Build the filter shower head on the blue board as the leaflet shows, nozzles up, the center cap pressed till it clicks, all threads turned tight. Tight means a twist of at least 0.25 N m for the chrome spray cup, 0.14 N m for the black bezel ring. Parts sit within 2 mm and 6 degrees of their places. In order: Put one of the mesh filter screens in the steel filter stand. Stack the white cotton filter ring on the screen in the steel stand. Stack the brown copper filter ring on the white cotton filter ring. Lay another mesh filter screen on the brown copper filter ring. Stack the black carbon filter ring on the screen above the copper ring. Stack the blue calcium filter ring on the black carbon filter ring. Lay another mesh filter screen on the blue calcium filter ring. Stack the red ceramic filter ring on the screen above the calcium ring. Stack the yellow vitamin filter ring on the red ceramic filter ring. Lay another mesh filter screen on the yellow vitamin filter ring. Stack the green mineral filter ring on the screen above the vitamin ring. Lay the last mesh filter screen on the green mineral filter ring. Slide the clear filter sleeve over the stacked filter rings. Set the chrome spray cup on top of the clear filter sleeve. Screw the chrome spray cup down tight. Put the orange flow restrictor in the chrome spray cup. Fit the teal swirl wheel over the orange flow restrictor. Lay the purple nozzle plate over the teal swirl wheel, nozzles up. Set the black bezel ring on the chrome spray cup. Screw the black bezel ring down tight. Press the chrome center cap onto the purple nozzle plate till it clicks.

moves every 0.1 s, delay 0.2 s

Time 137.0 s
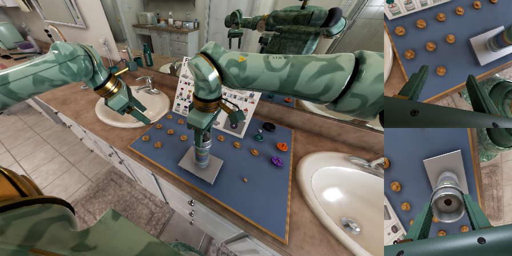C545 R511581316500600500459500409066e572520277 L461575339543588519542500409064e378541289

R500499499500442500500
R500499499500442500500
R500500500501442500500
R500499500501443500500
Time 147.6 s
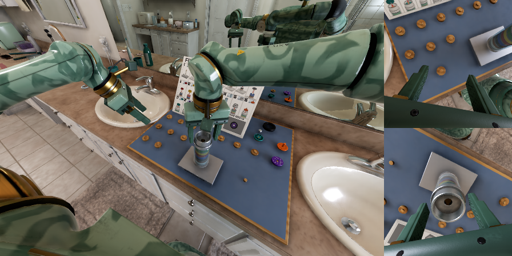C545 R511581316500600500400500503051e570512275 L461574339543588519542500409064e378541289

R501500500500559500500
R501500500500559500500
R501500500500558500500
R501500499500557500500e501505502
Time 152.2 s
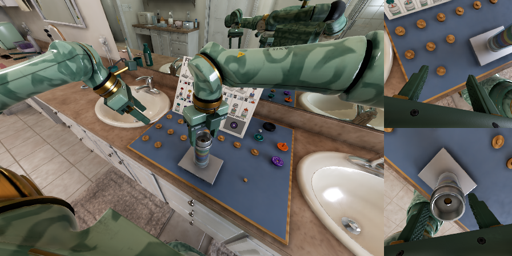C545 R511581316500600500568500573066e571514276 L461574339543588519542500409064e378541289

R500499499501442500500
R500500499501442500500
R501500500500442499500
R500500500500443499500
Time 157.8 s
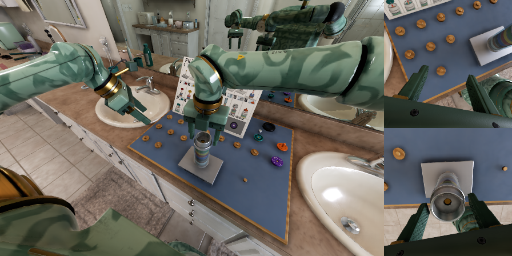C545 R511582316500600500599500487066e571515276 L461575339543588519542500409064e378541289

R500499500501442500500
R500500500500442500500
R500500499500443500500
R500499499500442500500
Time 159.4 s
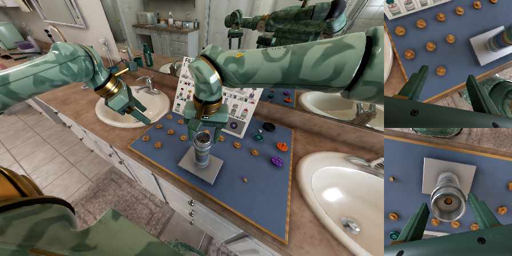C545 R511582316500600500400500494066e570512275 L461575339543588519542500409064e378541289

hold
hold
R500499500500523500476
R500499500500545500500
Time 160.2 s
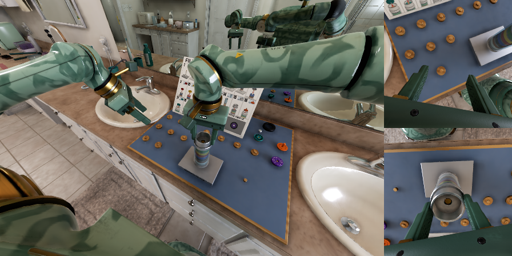C545 R511581316500600500414500551050e570512275 L461575339543588519542500409064e378541289

R501500499500556501500
R501500499500556501500
R501500499500556501500
R501500499500555501500
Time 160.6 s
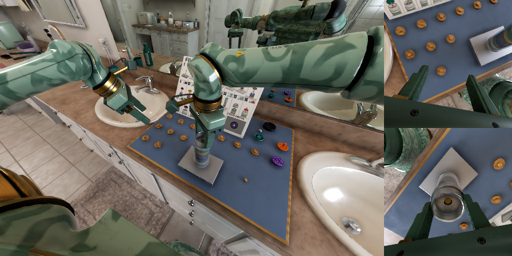C545 R511581316500600500477500597050e570513275 L461574339543588519542500409064e378541289

R501500499500556501500
R501500499500556500500
R501500499500556500500
R501500499500556500500
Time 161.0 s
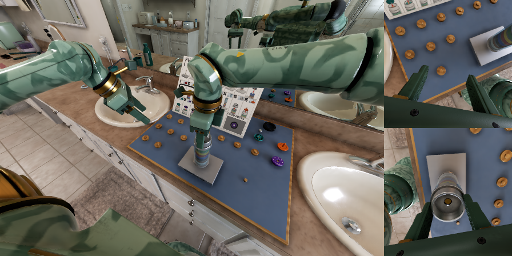C545 R511581316500600500562500578050e570513276 L461574339543588519542500409064e378541289

R501500499500556501500
R501500499500556501500
R501500499500556501500e503506502
R501500499500556501500
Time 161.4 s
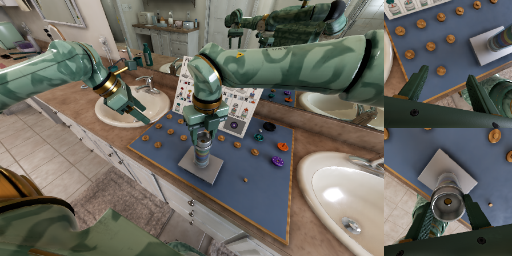C545 R511581316501600500600499510050e571514276 L461574339543588519542500409064e378541289

R501500499500555501500
R501500499500555501500
R501500499500552501500
R501500499500548501500
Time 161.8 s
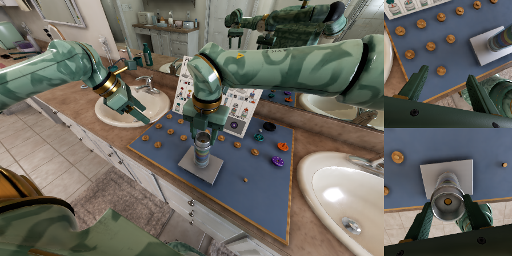C545 R511581316501600500582499443050e571515276 L461574339543588519542500409064e378541289

R501500499501543501500
R501500499501541501500
R501500499500537500500
R501500499500529501500
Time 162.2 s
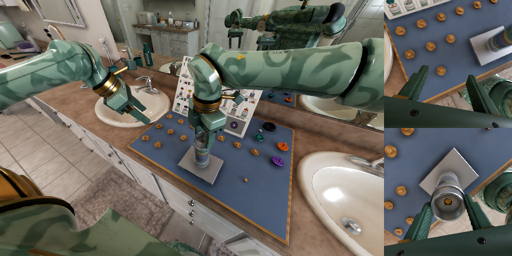C545 R511581316500600500535500406052e572516276 L461574339543588519542500409064e378541289

R500499499500518501500
hold
hold
R500499499500503500519
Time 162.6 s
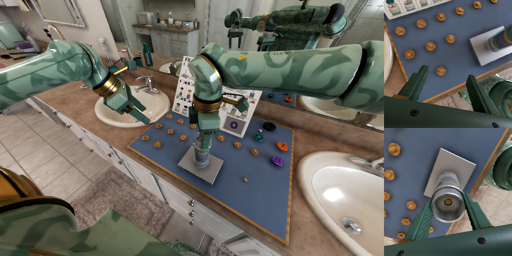C545 R511581316500600500511500401051e572517276 L461574339543588519542500409064e378541289

hold
hold
R500500500
R500498500
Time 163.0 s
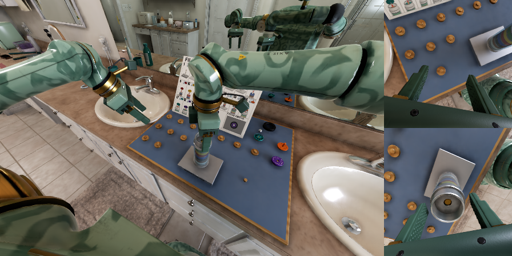C545 R511581316500600500508500400070e572517277 L461574339543588519542500409064e378541289

R500488499
R502477499500499499500
R513474502501495498500
R527478505501490496500
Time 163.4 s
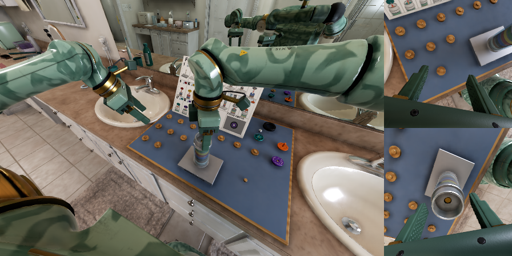C545 R512576316500600500508500400070e572514276 L461574339543588519542500409064e378541289

R542488508501486495500
R550499510501484494500
R550508510501484493500
R545511509502483493500
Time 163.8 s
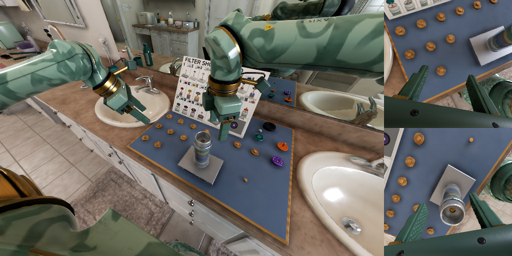C545 R527571319506600502526500404070e579509272 L461574339543588519542500409064e378541289

R543514509503483493500
R543515509504483493500
R545517510504482493500
R546519510504482494500
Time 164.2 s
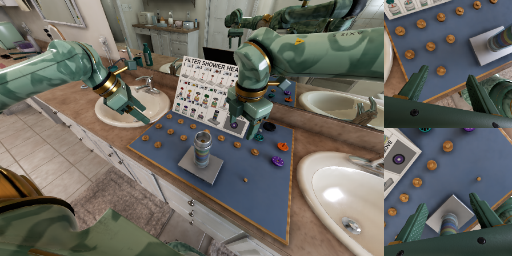C545 R546577323515599509550500413070e589510268 L461574339543588519542500409064e378541289

R547520510504482494500
R547520511505482494500
R546519511506482494500
R546519511506483495500
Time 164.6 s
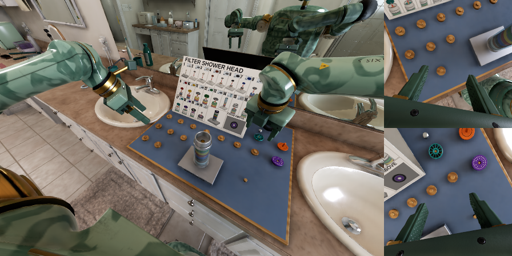C545 R565585328519596519571500429070e599513264 L461574339543588519542500409064e378541289

R546519511506483495500
R545519511506483496500
R543519510507482496500
R540518510507482496500
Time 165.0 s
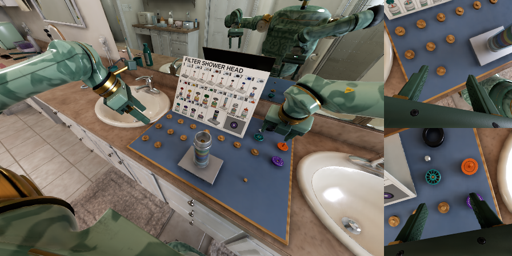C545 R584594333519593532586500450070e610519257 L461574339543588519542500409064e378541289

R534517509507484497500
R529517507506487498500
R521516505503492499500
R514514503
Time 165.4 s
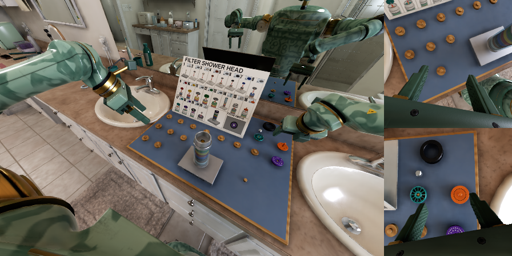C545 R599602337513589544596500471070e619527250 L461574339543588519542500409064e378541289

R507509501
hold
hold
hold
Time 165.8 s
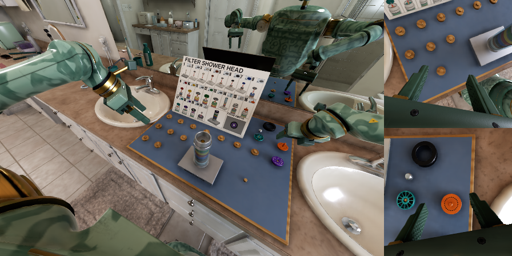C545 R603606338512588545597500474070e620530250 L461574339543588519542500409064e378541289

R499509500501500500460
R499519500
R500522500
R500518500
R500510500
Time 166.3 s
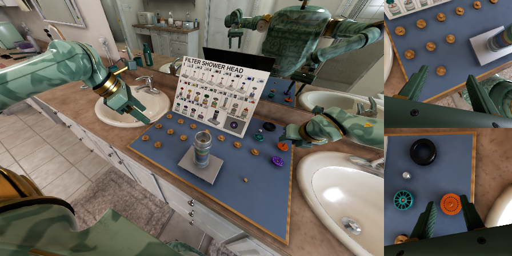C545 R602611338512588546597500474030e619534251 L461574339543588519542500409064e378541289

hold
hold
R499500499
hold
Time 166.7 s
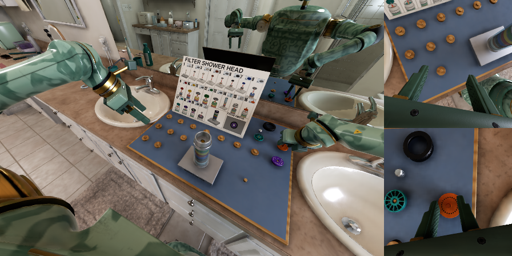C545 R603615338512588546597500474030e619536251 L461574339543588519542500409064e378541289

R500500499500500500470
hold
R500499500
hold
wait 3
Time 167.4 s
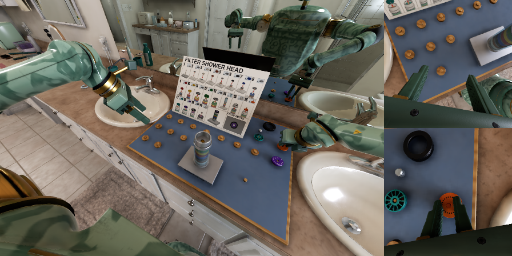C545 R602615338512588546597500474007e619536251 L461574339543588519542500409064e378541289

hold
R500498499
R498489499
R494479498
R480473495500498500500
R466471492499495500500e496478501
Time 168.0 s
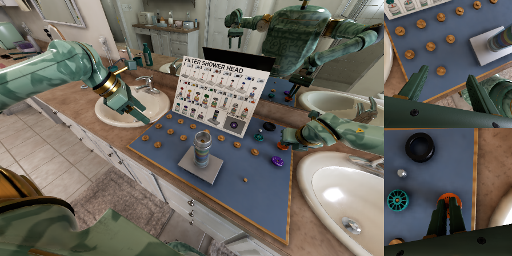C545 R601609338512588546597500474007e619533250 L461574339543588519542500409064e378541289

R456471491499493500500e493475503
R452473490500493500500
R452475489500494500500
R453474489500494500500
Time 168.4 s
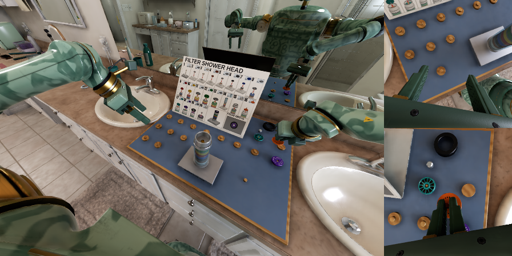C545 R585599334509588547598500482007e617524252 L461574339543588519542500409064e378541289

R452474489499493500500
R452474489499493501500
R452474489500493501500
R452474489500493500500
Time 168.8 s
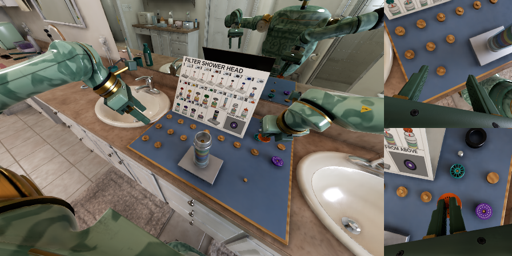C545 R566588330504588547600500491007e612517255 L461574339543588519542500409064e378541289

R452474489500493500500
R452474489500493500500
R451476488500493500500e475481510
R451478488500493500500e474482510
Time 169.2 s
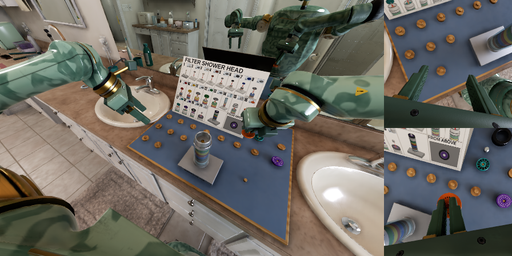C545 R545578325500588547600500501007e603510259 L461574339543588519542500409064e378541289

R450481489500493501500e472486511
R449484489500493501500
R452492489500494500500
R458498490500494500500
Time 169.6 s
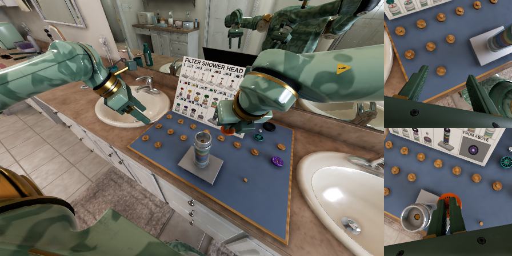C545 R525570320495588547599500511007e591503264 L461574339543588519542500409064e378541289

R470504493
R482506495500498501500
R492505497
hold
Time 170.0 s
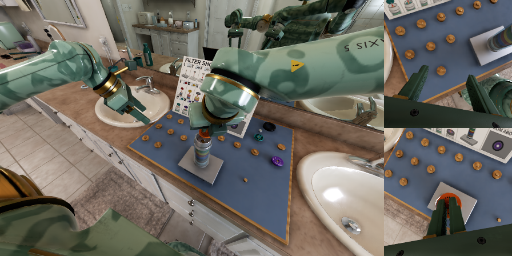C545 R511571317492588546599500517007e582503268 L461574339543588519542500409064e378541289

hold
hold
R501503500
R501506499
R501508499
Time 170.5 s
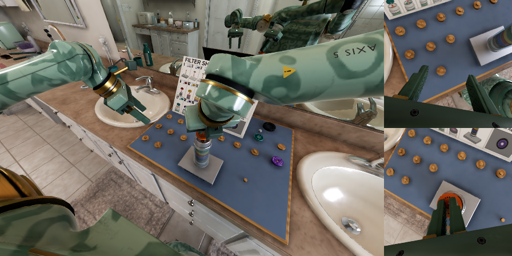C545 R511571317492588546599500517007e581504268 L461574339543588519542500409064e378541289

R500509500
R500510500
R500510499
R500508499
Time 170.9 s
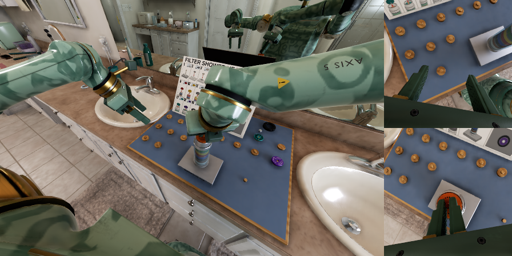C545 R511575317492588546599500517007e581506270 L461574339543588519542500409064e378541289

R500506500
hold
hold
hold
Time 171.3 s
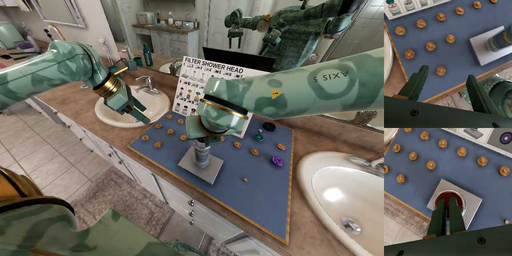C545 R511578317492588546599500517007e581507270 L461574339543588519542500409064e378541289

R500500499500500500510
R500500499500500500507
hold
hold
R500496500
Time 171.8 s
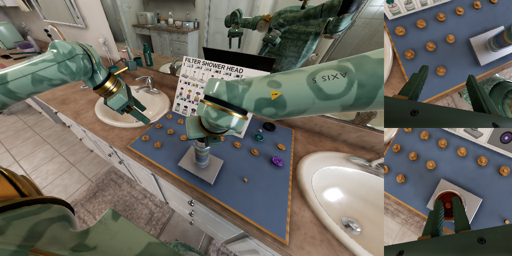C545 R511578317492588546599500517014e581507270 L461574339543588519542500409064e378541289

R500490499
R500486499
R500484499
R500486500
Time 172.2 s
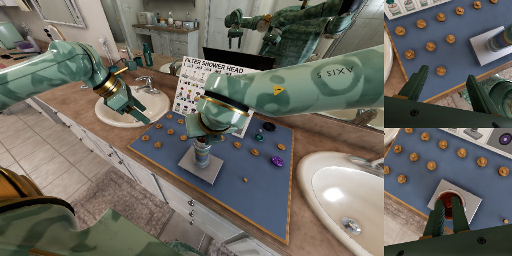C545 R511575316492588546599500517014e581506269 L461574339543588519542500409064e378541289

hold
hold
hold
hold
